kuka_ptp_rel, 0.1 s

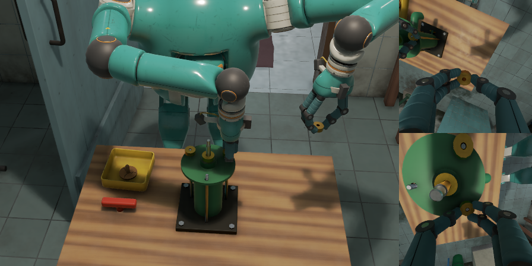R joints 129 30 -82 76 -67 90 79, 485 66 199, -15 2 -99, -98 11 15, 12, tips 0 -14 144, 12 19 146, -12 10 144. L joints 142 86 -96 99 -62 89 146, 504 267 301, 4 -14 -99, -24 96 -14, 15, tips 0 16 145, 12 -16 145, -12 -16 145. Torso joints 371. Base. Camera 1347 -26 1049, -74 1 -67, 3 100 -1

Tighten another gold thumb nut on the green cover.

R: GRIP(0.5)
R: SET_thumb({thumb_x 0.0, thumb_y -17.4, thumb_z 12.2})
R: SET_index({index_x 0.0, index_y 16.6, index_z 10.2})
R: SET_middle({middle_x 0.0, middle_y 9.7, middle_z 6.8})
L: GRIP(0.3)
